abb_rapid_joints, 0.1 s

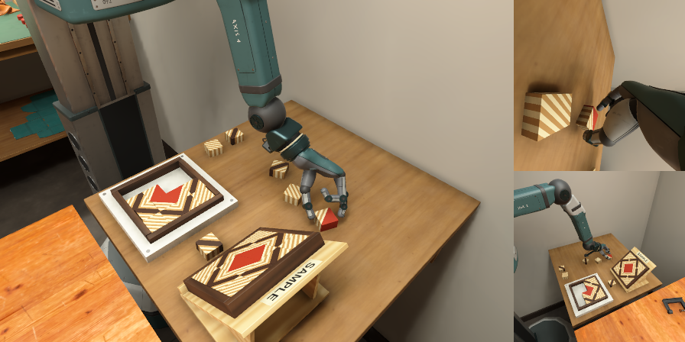R joints -8 79 86 -37 -54, 689 70 30, 48 -43 -77, 66 75 0, 30, tips 15 16 124, 16 78 126, 6 43 74. Torso joints 899. Base. Camera 913 -381 575, -51 54 -67, 73 68 0
MoveAbsJ [-8.0,78.6,86.5,-37.3,-54.4], vmax, fine, tool0;
g_MoveTo 29.6;
Set_thumb [15.3,15.8,124.2];
Set_index [15.5,77.8,125.7];
Set_middle [6.3,43.2,74.0];
Set_torso [899.0];
Set_base [0.0,0.0,0.0];

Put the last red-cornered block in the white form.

MoveAbsJ [-8.1,79.7,85.5,-37.4,-54.3], vmax, fine, tool0;
g_MoveTo 29.7;
Set_thumb [15.4,15.9,124.2];
Set_middle [6.3,43.3,73.7];
